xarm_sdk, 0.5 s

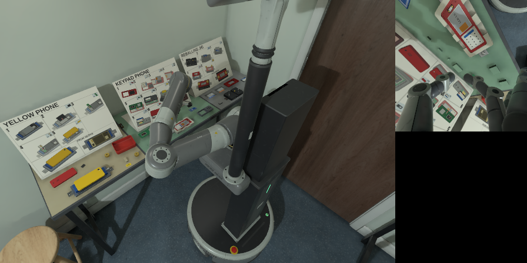R 464 129 91, 39 12 -91, -72 66 -22, 19, tips 0 -26 176, 30 125 157, 0 16 178, -30 121 160. Base. Camera -309 568 859, 53 -46 -72, -65 -76 0
arm.set_servo_cartesian([464.3, 129.4, 91.1, -166.6, 19.9, -127.7])
arm.set_gripper_position(104)
arm.move_thumb(0.0, -26.2, 176.0)
arm.move_index(30.3, 124.7, 157.0)
arm.move_middle(0.0, 15.8, 178.1)
arm.move_ring(-30.3, 121.0, 160.3)
base.move(0.0, 0.0, 0.0)

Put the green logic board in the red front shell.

arm.set_servo_cartesian([481.3, 177.3, 87.0, -163.4, 17.6, -112.0])
arm.set_gripper_position(18)
arm.move_thumb(0.0, -17.2, 173.8)
arm.move_index(30.3, 121.5, 159.7)
arm.move_middle(0.0, 6.8, 174.7)
arm.move_ring(-30.3, 121.8, 159.5)
